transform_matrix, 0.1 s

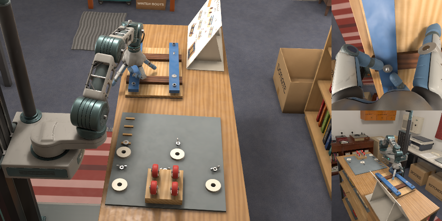R 348 492 41, -2 -2 -100, 63 -78 1, 28, tips 0 -23 127, 120 0 142, 0 24 127, -121 0 141. Base. Camera 506 -1159 1308, 0 75 -67, 100 2 2
matrix: 0.779 0.627 -0.019 0.348 0.627 -0.779 -0.023 0.492 -0.029 0.006 -1.000 0.041; gripper: 0.028; thumb: 0.000 -0.023 0.127; index: 0.120 0.000 0.142; middle: 0.000 0.024 0.127; ring: -0.121 0.000 0.141
base: 0.000 0.000 0.000

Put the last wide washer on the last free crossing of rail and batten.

matrix: 0.779 0.627 -0.019 0.348 0.627 -0.779 -0.023 0.491 -0.029 0.006 -1.000 0.048; index: 0.123 0.000 0.138; middle: 0.000 0.024 0.128; ring: -0.123 0.000 0.138
